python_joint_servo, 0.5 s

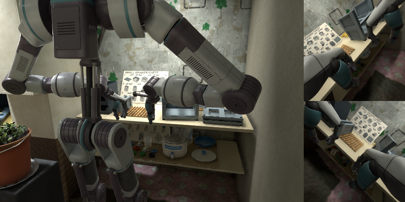R joints 17 51 -60 134 2 -68 55, 359 -102 819, 1 -1 -100, 94 33 1, 38, tips 21 29 153, 30 87 154, 6 88 155. L joints 19 52 -63 134 3 -66 57, 356 96 820, 0 -2 -100, -94 35 -1, 26, tips 21 -35 153, 30 -81 155, 6 -81 155. Torso joints 570. Base. Camera -735 -501 1253, 91 32 -27, 33 -94 -3
right.servo_j([0.292, 0.890, -1.050, 2.337, 0.042, -1.184, 0.960])
right.gripper.move(0.038)
right.move_thumb(0.021, 0.029, 0.153)
right.move_index(0.030, 0.087, 0.154)
right.move_middle(0.006, 0.088, 0.155)
left.servo_j([0.325, 0.909, -1.092, 2.339, 0.051, -1.151, 0.989])
left.gripper.move(0.026)
left.move_thumb(0.021, -0.035, 0.153)
left.move_index(0.030, -0.081, 0.155)
left.move_middle(0.006, -0.081, 0.155)
torso.move(0.570)
base.move(0.000, 0.000, 0.000)

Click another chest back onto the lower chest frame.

right.servo_j([0.291, 0.892, -1.049, 2.338, 0.042, -1.183, 0.961])
right.gripper.move(0.037)
right.move_thumb(0.021, 0.029, 0.154)
right.move_index(0.030, 0.088, 0.154)
left.servo_j([0.323, 0.909, -1.092, 2.341, 0.046, -1.152, 0.990])
left.move_index(0.030, -0.081, 0.154)
base.move(0.019, 0.023, 0.292)
